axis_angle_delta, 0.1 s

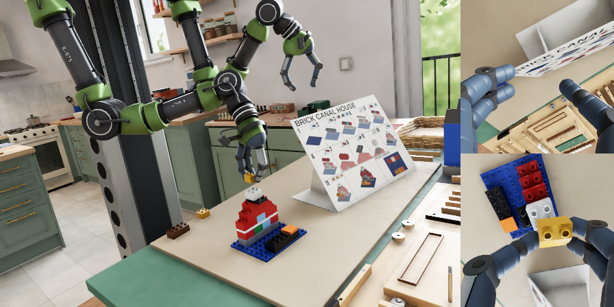R 462 23 185, -5 1 -100, -95 31 5, 26, tips 0 -5 144, 12 38 147, -12 38 147. L 439 320 376, 0 0 -100, 69 72 0, 46, tips 0 32 146, 12 -30 146, -12 -31 147. Base. Camera 1008 -573 467, -70 67 -25, 71 68 -17

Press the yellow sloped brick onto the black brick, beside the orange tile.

right position: 6.5 -1.7 -0.1; rotation: 0.03 -0.07 1.00 6.0; gripper: 1.1; thumb: 0.0 1.3 -0.7; index: 0.0 -1.7 -0.3; middle: 0.0 -1.7 -0.3
left position: 0.0 0.0 0.0; thumb: 0.0 0.0 0.0; index: 0.0 0.0 0.0; middle: 0.0 0.0 0.0
base: 0.0 0.0 0.0
